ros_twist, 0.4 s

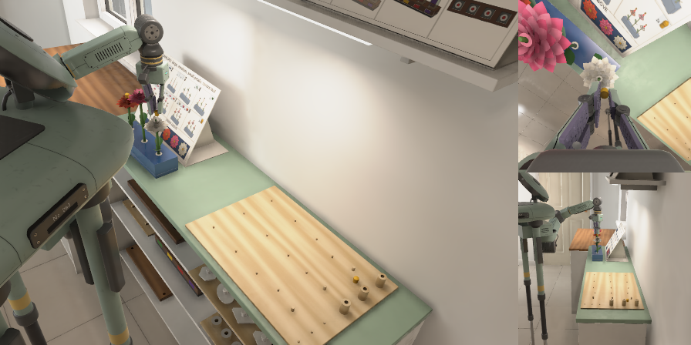R 683 47 247, 0 -1 -100, 13 -99 1, 12. Base. Camera -362 -563 878, 78 19 -59, 29 -95 7

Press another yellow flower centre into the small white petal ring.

twist: {linear: {x: 0.019, y: 0.023, z: -0.033}, angular: {x: 0.00, y: 0.00, z: 0.00}}
gripper: {position: 0.008}
cmd_vel: {linear: {x: 0.000, y: 0.000}, angular: {z: 0.000}}
